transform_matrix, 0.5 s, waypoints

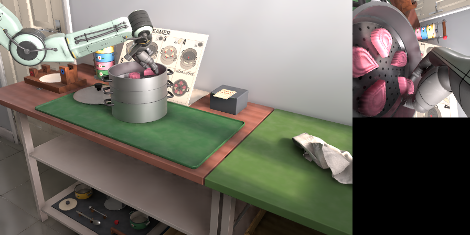R 615 -420 172, 52 -28 -81, 46 89 -1, 19, tips 20 29 148, 20 82 149, 8 54 76, -14 51 67. Camera -498 -1016 558, 83 36 -43, 40 -92 1
matrix: -0.717 0.464 0.520 0.615 0.372 0.886 -0.278 -0.420 -0.590 -0.006 -0.808 0.172; gripper: 0.019; thumb: 0.020 0.029 0.148; index: 0.020 0.082 0.149; middle: 0.008 0.054 0.076; ring: -0.014 0.051 0.067

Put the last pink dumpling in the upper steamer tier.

matrix: -0.720 0.458 0.522 0.616 0.371 0.889 -0.268 -0.419 -0.587 0.001 -0.810 0.167; gripper: 0.005; thumb: 0.020 0.035 0.147; index: 0.021 0.077 0.148; ring: -0.014 0.051 0.068
